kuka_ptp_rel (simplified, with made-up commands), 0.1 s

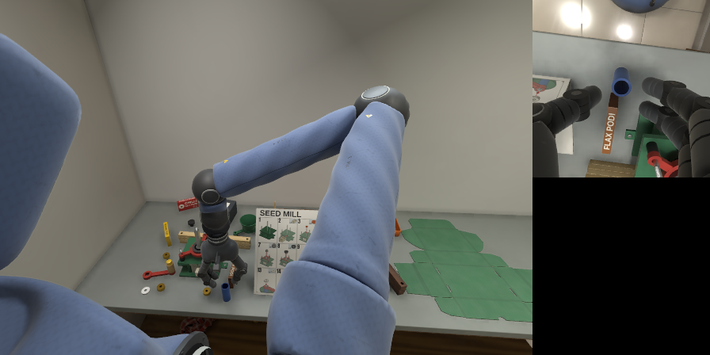R joints 110 18 -113 133 -66 3 101, 502 -3 104, 0 0 -100, -17 98 0, 44, tips 0 -34 176, 15 32 178, -15 33 178. Torso joints 684. Base. Camera 10 -239 798, 84 16 -51, 19 -98 -1

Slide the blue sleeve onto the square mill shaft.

PTP_REL {A1 -0.65, A2 -0.12, A3 -0.36, A4 -0.22, A5 0.06, A6 -0.74, A7 -0.19}
GRIP(38.3)
SET_thumb({thumb_x 0.0, thumb_y 6.0, thumb_z -0.9})
SET_index({index_x 0.0, index_y -5.1, index_z -0.9})
SET_middle({middle_x 0.0, middle_y -4.9, middle_z -0.9})
